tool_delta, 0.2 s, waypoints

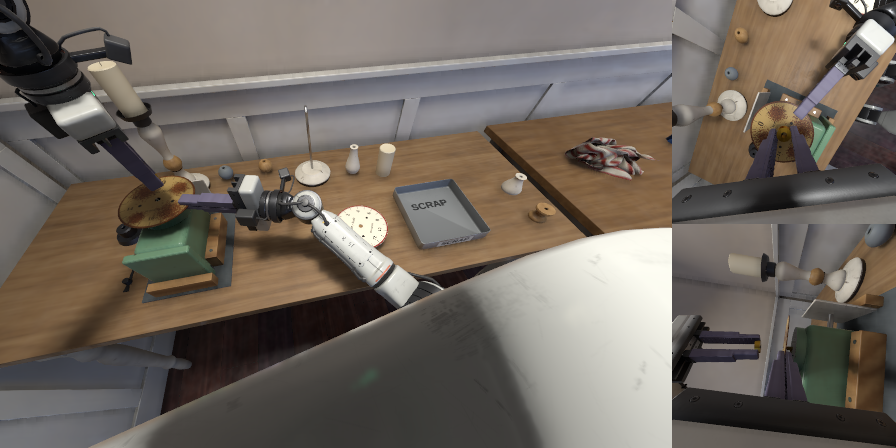R -315 359 319, -100 0 7, 0 100 0, 1. L -358 295 324, -6 99 12, 69 13 -71, 25. Base. Head -22 54. Camera 531, 0 81 59, 100 0 0

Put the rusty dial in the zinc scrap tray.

R503486485500502500499 L514515497509505515475 B500500500
